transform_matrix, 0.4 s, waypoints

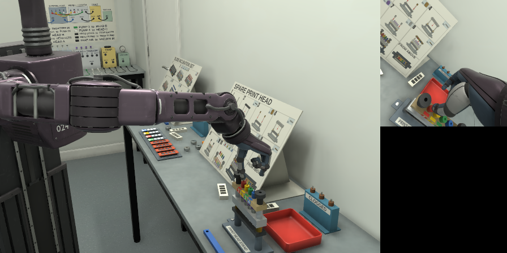R 572 115 162, -1 -2 -100, 69 72 -2, 22, tips 13 15 105, 12 64 105, 5 36 62, -8 33 55, -18 33 50. Base. Camera 808 -657 559, -44 84 -33, 89 45 -3
matrix: -0.723 0.690 -0.013 0.572 0.690 0.723 -0.017 0.115 -0.002 -0.021 -1.000 0.162; gripper: 0.022; thumb: 0.013 0.015 0.105; index: 0.012 0.064 0.105; middle: 0.005 0.036 0.062; ring: -0.008 0.033 0.055; little: -0.018 0.033 0.050
base: 0.000 0.000 0.000

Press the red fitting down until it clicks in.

matrix: -0.723 0.690 -0.013 0.572 0.690 0.723 -0.016 0.114 -0.002 -0.021 -1.000 0.153; thumb: 0.013 0.016 0.105; index: 0.012 0.063 0.105; ring: -0.008 0.033 0.056; little: -0.018 0.033 0.049
